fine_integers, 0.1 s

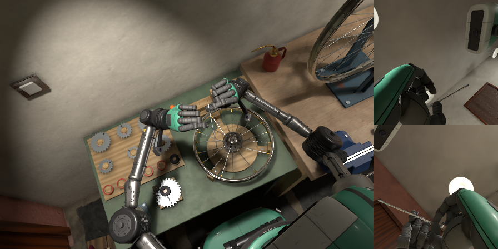R 458 13 486, -16 95 28, -38 -32 87, 0, tips 17 38 106, 19 51 108, 6 44 65, -10 41 58, -22 41 52. L 420 25 467, -46 -89 1, 35 -19 -92, 6, tips 18 -32 106, 18 -62 108, 7 -43 74, -10 -40 66, -21 -39 60. Base. Camera 137 135 1181, 40 -7 -91, -41 -91 -11
45835,1291,48561,-5238,16848,23308,0,1732,3812,10589,1914,5119,10786,619,4415,6472,-1025,4147,5787,-2164,4132,5194,42044,2488,46668,-9417,-19624,21961,604,1761,-3179,10630,1776,-6223,10813,654,-4343,7398,-1019,-4049,6601,-2120,-3924,5960,0,0,0

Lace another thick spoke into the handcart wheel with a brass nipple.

45821,1287,48566,-5239,16848,23307,0,1761,4178,10395,1956,4814,10626,609,4411,6511,-1043,4163,5779,-2104,4053,5238,41442,1466,46732,-9422,-19616,21956,580,1764,-3165,10632,1765,-6208,10807,651,-4354,7419,-1028,-4032,6546,-2169,-3920,5894,-10,-3,1
